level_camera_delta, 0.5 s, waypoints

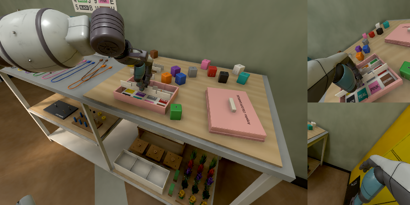R 704 130 -84, 0 100 0, 64 0 77, 119, tips 21 -14 152, 30 130 154, 6 130 155. L -43 302 479, 0 100 5, -44 4 -90, 0, tips 21 -49 152, 29 -67 154, 6 -67 154. Base. Head 40 39. Camera 378, 0 63 78, 100 0 0

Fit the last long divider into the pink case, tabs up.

R500500500 L499502500499500499500t502483494i500512495m500505498 B500500500 E499500
